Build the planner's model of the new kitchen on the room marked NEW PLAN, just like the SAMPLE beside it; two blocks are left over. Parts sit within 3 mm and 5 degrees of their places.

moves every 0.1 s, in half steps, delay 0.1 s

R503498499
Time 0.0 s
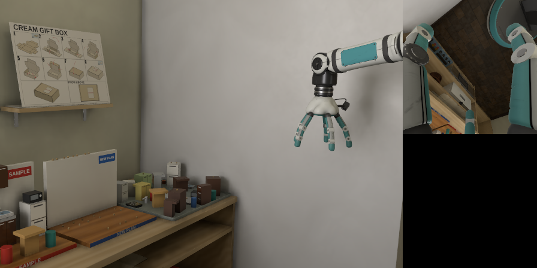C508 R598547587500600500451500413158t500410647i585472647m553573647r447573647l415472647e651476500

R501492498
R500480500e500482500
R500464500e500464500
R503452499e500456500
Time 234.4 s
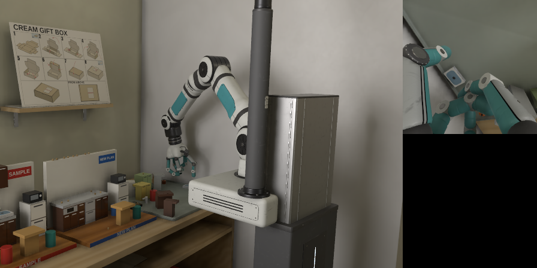C508 R482609715522597504412518544044t500443647i487503621m510513632r491514632l520507593e512491639

R513510562
R511516551
R508520540
R505522529
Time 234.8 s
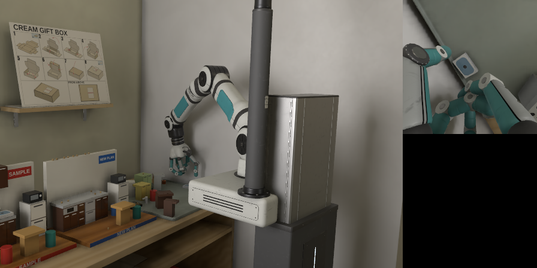C508 R484613729522597504412518544044t500443647i487503621m510513632r491514632l520507593e512501647

R503524518
R502524508
R502520501
hold
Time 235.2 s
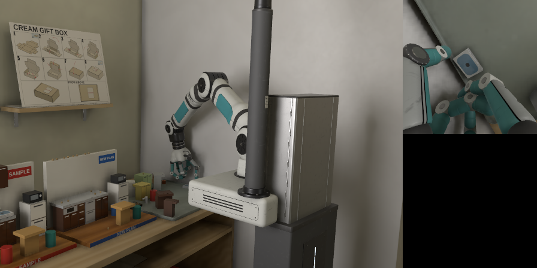C508 R484618731522597504412518544044t500443647i487503621m510513632r491514632l520507593e511506650

hold
hold
R499510497
R497524498502500501500
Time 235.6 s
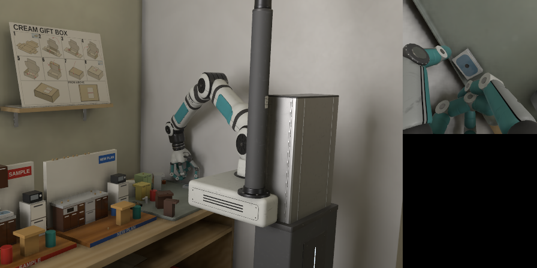C508 R484619731522597505412518544044t500443647i487503621m510513632r491514632l520507593e511506650

R497528498
R498522499
R500516500
R501512498
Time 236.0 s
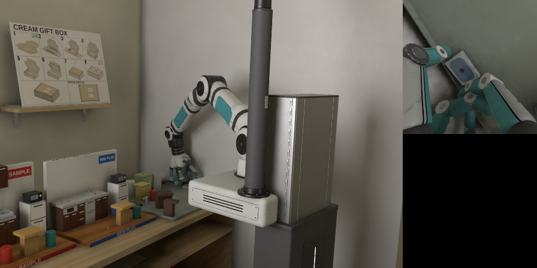C508 R484625731522597505412517544044t500443647i487503621m510513632r491514632l520507593e510509652

R501510498
R501506498
R504502498
R507498497
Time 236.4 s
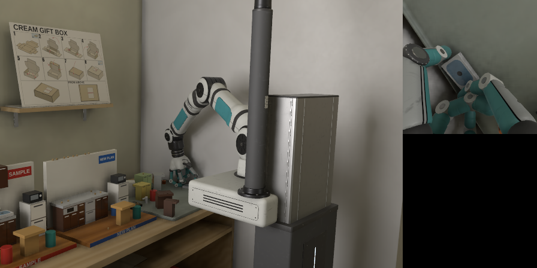C508 R484627731522597505412517544044t500443647i487503621m510513632r491514632l520507593e510510652

hold
hold
hold
Rt500516500
hold
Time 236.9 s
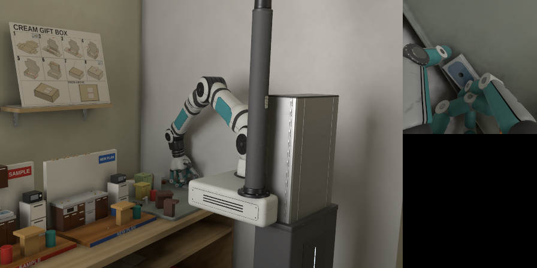C508 R484627731522598505412517544043t500446647i487503621m510513632r491514632l520507593e510509652

Rt500515500
Rt500517498
Rt500520495
Rt500521494m500498499
Rt500521494
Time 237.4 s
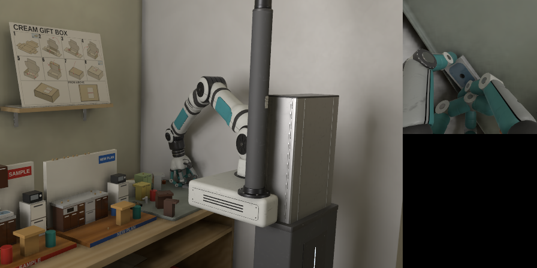C508 R484626731522597505412517545039t500455648i487503621m510516633r490516633l520507593e510509652

Rt500521494
hold
hold
R499486497
R499470497500498500500
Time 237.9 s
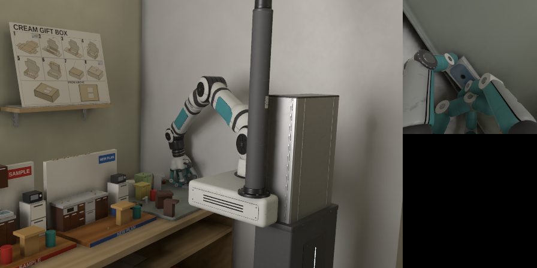C508 R484625731522598505412517544041t500458648i487503621m510519634r491519634l520507593e510509651

R499458490500496500500
R499452478499494502500
R493446462499490502500
R485446448499488502500
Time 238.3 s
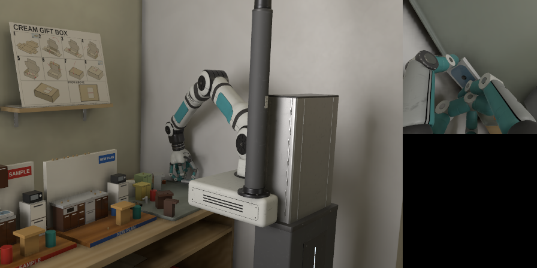C508 R483616727521598506410517540041t500459648i487503621m510520635r491520635l520507593e511500647

R476446429499482502500
R467448413496478502500
R458448401496474502500
R455450394496468502500
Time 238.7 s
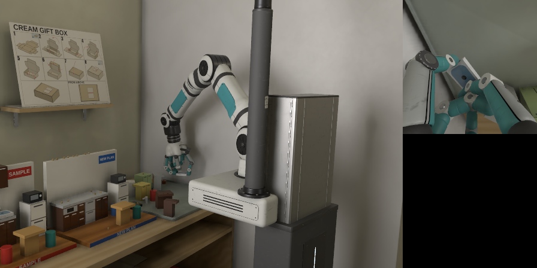C508 R476604709518598508404515525041t500459648i487503621m510520635r491520635l520507593e512486633

R454450389495466504500
R452452388497464505500
R453452391498462503500
R453452391496460502500
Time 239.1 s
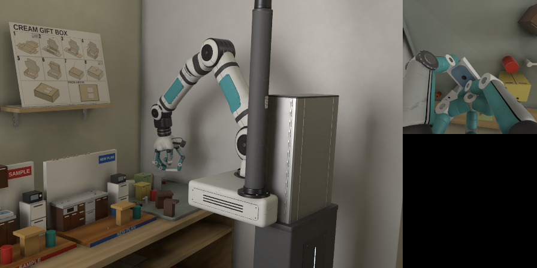C508 R465594685513599511401513498041t500459648i487503621m510520635r491520635l520507593e514474617

R448456390496460502500
R444462390498460503500
R441470390500460504500
R438478391501460503500
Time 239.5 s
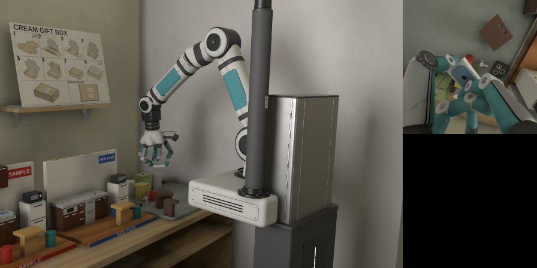C508 R452586661507599514406511468041t500459648i487503621m510520635r491520635l520507593e517468603

R433486392499460502500
R429492395499460502500
R428496396501462503500
R427500398502464501500
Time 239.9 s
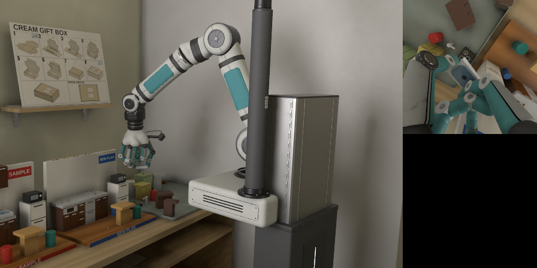C508 R436584638502599516420511442041t500459648i487503621m510520635r491520635l520507593e515467595

R427502401502468501500
R430506407502472501500
R438510422501476503500
R445518437501480503500
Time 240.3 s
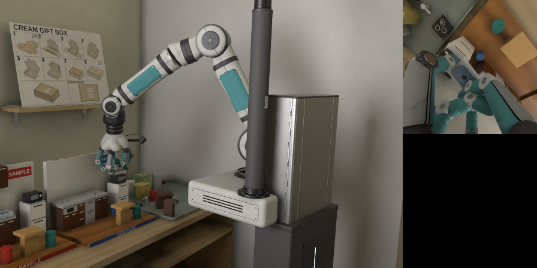C508 R422585620499598518433512427041t500459648i487503621m510520635r491520635l520507593e509469591

R452526456500484500500
R460530470500488500500
R468532483501492503500
R479530489501492503500
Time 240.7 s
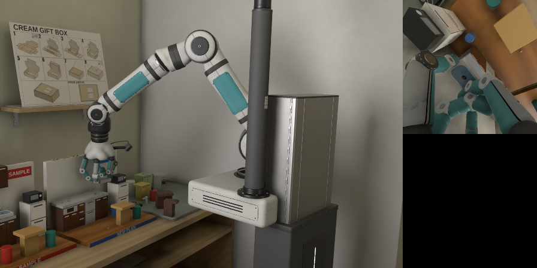C508 R411593611496598518442513420041t500459648i487503621m510520635r491520635l520507593e498475588

R489528495
R497526498
R500514500
hold
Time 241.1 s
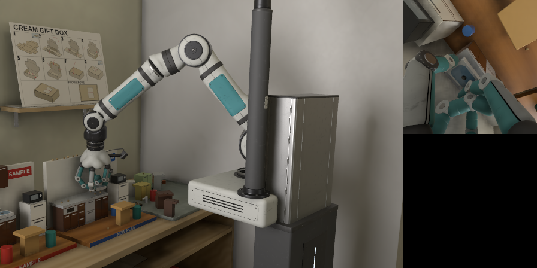C508 R409598610496598518443513419041t500459648i487503621m510520635r491520635l520507593e495477588

hold
R503498499
R503498499
hold
R504496500
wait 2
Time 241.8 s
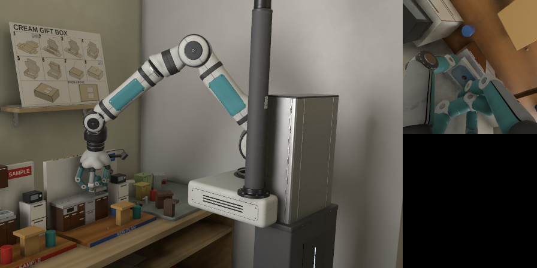C508 R409598610495598518443513419041t500459648i487503621m510520635r491520635l520507593e495477588

hold
R502502501502500501500
R503506502503500502500
R503506502
R503504502502500501500
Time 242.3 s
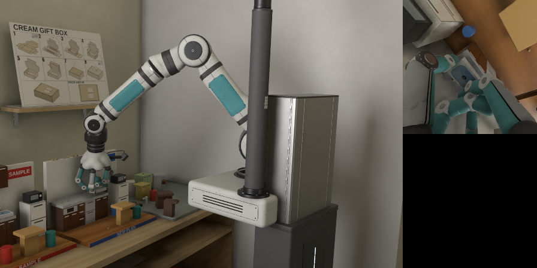C508 R409599610495598520443513419041t500459648i487503621m510520635r491520635l520507593e494477588

R502504501
R503506499
R503506499
R503508499
